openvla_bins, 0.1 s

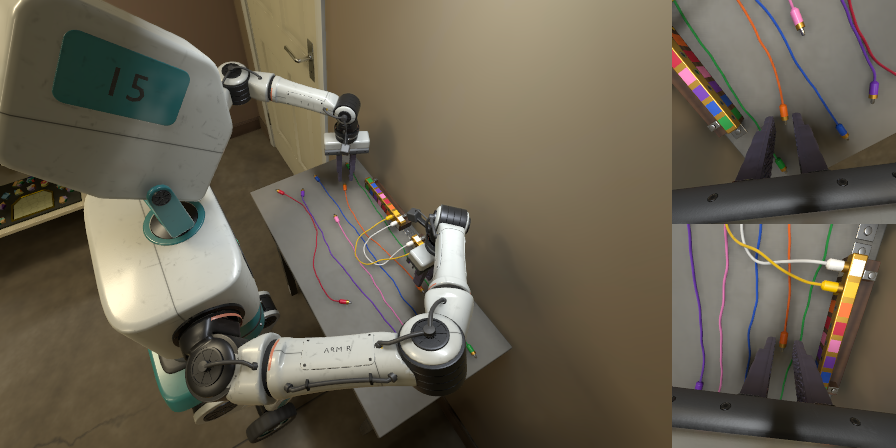R 230 143 888, 0 57 82, 86 -42 29, 24. L 30 -155 1092, 0 56 83, -100 6 -4, 24. Base. Camera 1693, 0 -57 -82

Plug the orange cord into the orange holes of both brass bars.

128 131 132 128 128 128 48 128 132 132 128 128 128 48 128 128 128
